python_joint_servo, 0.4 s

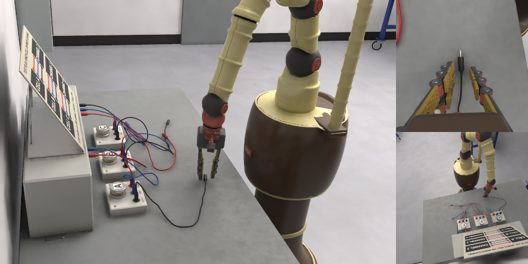R joints -24 14 42 104 -11 23 140, 431 155 860, -2 -9 -100, -96 29 0, 30. Torso joints 277. Base. Camera 922 1387 1736, -30 -83 -48, -95 30 8
arm.servo_j([-0.413, 0.249, 0.735, 1.819, -0.186, 0.397, 2.450])
arm.gripper.move(0.030)
torso.move(0.277)
base.move(0.000, 0.000, 0.000)

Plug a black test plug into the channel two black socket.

arm.servo_j([-0.408, 0.269, 0.742, 1.807, -0.177, 0.378, 2.430])
